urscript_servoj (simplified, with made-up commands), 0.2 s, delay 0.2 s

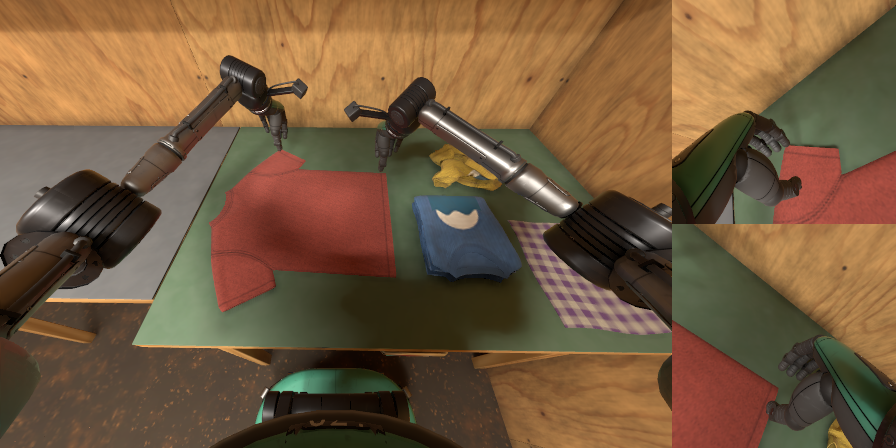R joints 73 29 -61 81 38 -75 48, 662 -122 865, 0 0 -100, 100 -6 -1, 44, tips 15 17 124, 21 76 125, 4 76 125, -12 77 122, -27 79 109. L joints 77 19 -50 56 38 -69 26, 733 156 879, -1 0 -100, -100 2 1, 43, tips 15 -18 124, 21 -76 125, 4 -77 125, -12 -77 122, -27 -79 109. Torso joints 205. Base. Head 0 43. Camera 156 0 1244, 60 0 -80, 0 -100 0
right: servoj([1.2817, 0.5024, -1.0640, 1.4189, 0.6558, -1.3159, 0.8446])
right: rq_move(139)
right: set_thumb([0.015, 0.017, 0.124])
right: set_index([0.021, 0.076, 0.125])
right: set_middle([0.004, 0.076, 0.125])
right: set_ring([-0.012, 0.077, 0.122])
right: set_little([-0.027, 0.079, 0.109])
left: servoj([1.3395, 0.3254, -0.8727, 0.9820, 0.6605, -1.1976, 0.4555])
left: rq_move(140)
left: set_thumb([0.015, -0.018, 0.124])
left: set_index([0.021, -0.076, 0.125])
left: set_middle([0.004, -0.077, 0.125])
left: set_ring([-0.012, -0.077, 0.122])
left: set_little([-0.027, -0.079, 0.109])
set_torso([0.205])
set_base([0.000, 0.000, 0.0000])
set_head([-0.0014, 0.7492])

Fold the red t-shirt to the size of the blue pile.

right: servoj([1.2474, 0.4948, -1.0745, 1.3945, 0.6287, -1.2702, 0.8506])
right: set_index([0.021, 0.076, 0.126])
right: set_little([-0.027, 0.078, 0.109])
left: servoj([1.3513, 0.2257, -0.8817, 0.7603, 0.6423, -1.0581, 0.4015])
left: rq_move(139)
left: set_thumb([0.015, -0.017, 0.124])
left: set_index([0.021, -0.076, 0.126])
left: set_little([-0.027, -0.078, 0.109])
set_base([0.000, 0.000, 0.0004])
set_head([-0.0034, 0.7497])
